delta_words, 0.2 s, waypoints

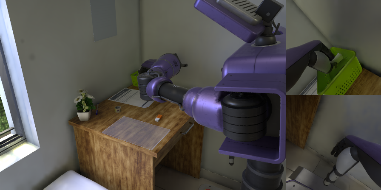R 548 979 1271, 0 100 0, 52 0 86, 118, tips 16 -21 214, 37 123 219, 7 123 219, -22 124 213, -48 128 191. L 39 655 1714, -27 91 32, 52 42 -74, 0, tips 31 -77 214, 37 -105 221, 7 -103 220, -22 -103 213, -49 -106 191. Camera 1445, -1 41 91, 100 2 0

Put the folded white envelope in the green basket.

R right 1 tipaway 0t500500500i500501500m500500500r500501500l500500500 L right 0 tipaway 0 open 10t498513504i500504499m500501500r500499500l500500500
